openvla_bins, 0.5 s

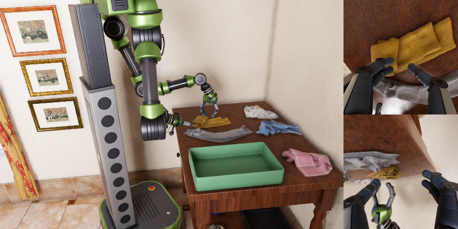R 70 54 1533, 44 17 88, -87 -17 46, 90, tips 0 -54 145, 12 53 147, -12 53 147. L 230 0 1615, -3 88 47, 92 20 -33, 29, tips 0 24 146, 12 -23 147, -12 -23 147. Base. Camera 1542, -5 -90 -43

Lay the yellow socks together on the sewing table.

128 128 128 128 128 128 182 128 128 128 128 128 128 128 128 128 98 128 137 112 145 95 71 128 130 128 128 126 128 128 126 128 128 128 128
